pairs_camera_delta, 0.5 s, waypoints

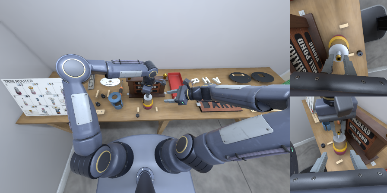R 143 1 613, -73 10 68, 37 -78 51, 60. L 21 -17 682, -1 54 84, -31 80 -52, 26. Base. Head -3 56. Camera 728, 0 -55 -83

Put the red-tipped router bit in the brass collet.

R: position x=+0 y=+0 z=+0 rotation rx=+0.0 ry=+0.1 rz=+0.0 | L: position x=+0 y=-18 z=-28 rotation rx=+0.1 ry=+0.1 rz=-0.1 | base forward=+0 left=+0 turn_left=+0.0
